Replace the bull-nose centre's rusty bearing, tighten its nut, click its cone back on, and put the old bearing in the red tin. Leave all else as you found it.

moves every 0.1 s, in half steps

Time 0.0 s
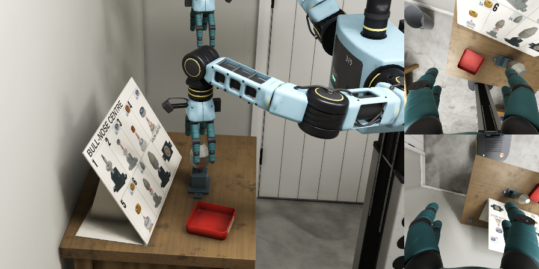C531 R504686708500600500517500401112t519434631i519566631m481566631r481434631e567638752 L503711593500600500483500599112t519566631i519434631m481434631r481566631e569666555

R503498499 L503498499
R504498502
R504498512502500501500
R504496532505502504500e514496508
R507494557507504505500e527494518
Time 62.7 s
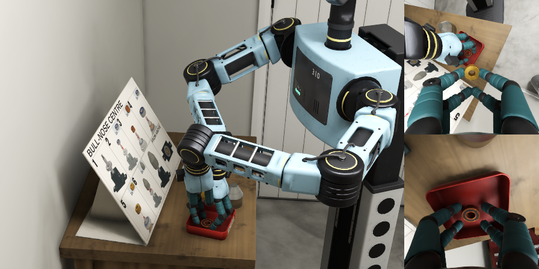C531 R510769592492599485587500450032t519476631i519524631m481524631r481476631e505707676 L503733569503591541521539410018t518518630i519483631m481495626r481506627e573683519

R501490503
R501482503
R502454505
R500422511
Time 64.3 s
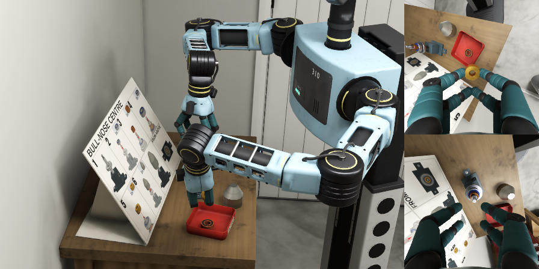C531 R500733638495599491587500450031t519476631i519524631m481523631r481477631e505690719 L503733569503591541521539410018t518518631i519484630m481495626r481506627e573683519

R471506646508500497500
R473512647508500497500
R473520647508500497500
R473524647508500497500 Li500525487r500488494
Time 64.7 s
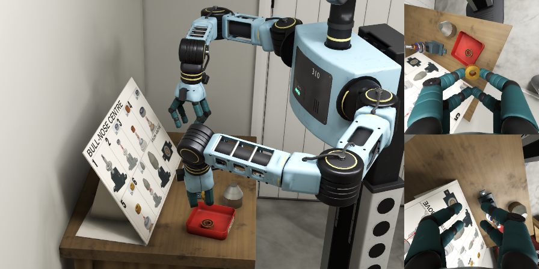C531 R495735661497600494587500450031t519476631i519524631m481523631r481477631e517687738 L503733569503591541521539410018t518519631i519484630m481495626r481506627e573683519

R472528644508500497500
R471530641508500497500
R460534635508500497500
R448536628508500497500
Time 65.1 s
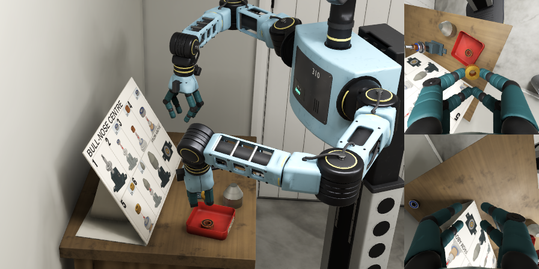C531 R490740684499600497587499450031t519476631i519524631m481523631r481477631e531683750 L503732569503591540521539410018t518519631i519484630m481495626r481506627e573683519

R426540613
R407544596
R390548574
R379550554
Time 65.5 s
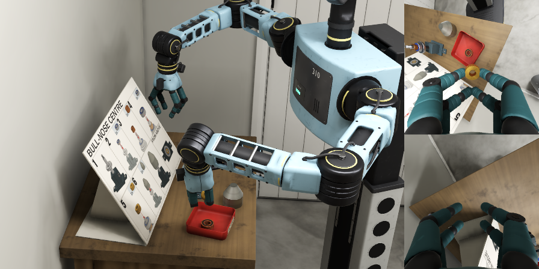C531 R476746700501600499587499450031t519476631i519524631m481523631r481477631e533683751 L503732569503591540521539410018t518519631i519484630m481495626r481506627e573683519

R371550536e428532449
R367548519
R366546500503500503500 Li500524488m500511494
R371548482
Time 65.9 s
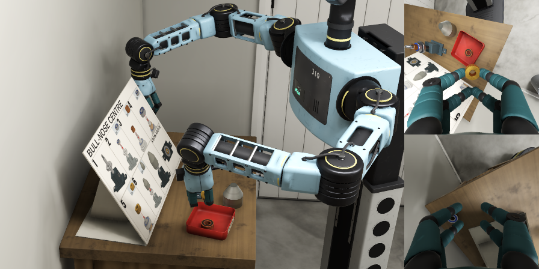C531 R455754705502600499587498450031t519476631i519524631m481523631r481477631e521689742 L503733569503591540521539410018t518519631i519484630m481495626r481506627e573683519

R394560474
R420570474
R454558481
R479534489
